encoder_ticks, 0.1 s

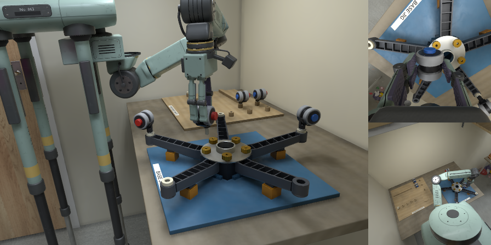R joints 16 114 75 98 -116 -103 103, 391 -437 203, 3 3 -100, 68 74 4, 49. Torso joints 595. Base. Camera 181 -1066 419, 23 91 -35, 96 -26 -6
2231,3346,2900,3160,732,879,3222,49,595,0,0,2048

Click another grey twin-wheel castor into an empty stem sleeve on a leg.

2339,3352,2929,3098,739,892,3233,40,595,0,0,2048
